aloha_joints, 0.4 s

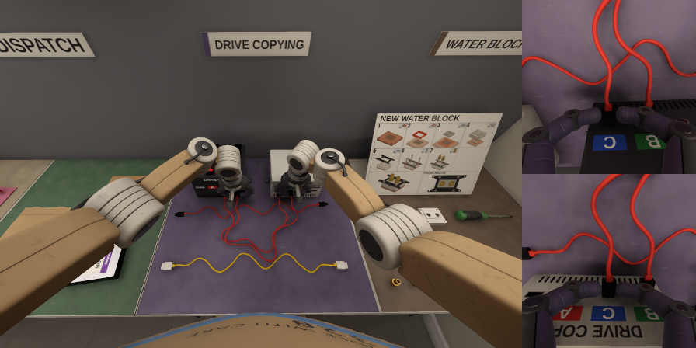R joints 43 -8 -20 46 -29 -79 -40, 508 -107 43, 16 2 -99, 0 100 2, 15, tips 0 -16 130, 0 15 131. L joints 53 -6 -41 36 -52 -62 -5, 504 84 42, 21 0 -98, 0 100 -1, 15, tips 0 16 130, 0 -16 131. Torso joints 643. Base. Head 0 50. Camera 93 0 658, 64 0 -77, 0 -100 0
[0.922, -0.111, -0.718, 0.634, -0.906, -1.085, -0.081, 0.12, 0.000, 0.016, 0.130, 0.000, -0.016, 0.131, 0.750, -0.142, -0.351, 0.805, -0.514, -1.372, -0.693, 0.12, 0.000, -0.016, 0.130, 0.000, 0.015, 0.131, 0.643, 0.000, 0.000, 0.000, 0.000, 0.873]

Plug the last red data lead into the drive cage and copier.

[0.904, -0.091, -0.663, 0.721, -0.994, -1.167, 0.032, 0.21, 0.000, 0.022, 0.130, 0.000, -0.021, 0.131, 0.724, -0.146, -0.298, 0.892, -0.540, -1.465, -0.651, 0.20, 0.000, -0.022, 0.130, 0.000, 0.021, 0.131, 0.643, 0.000, 0.000, 0.000, -0.001, 0.873]
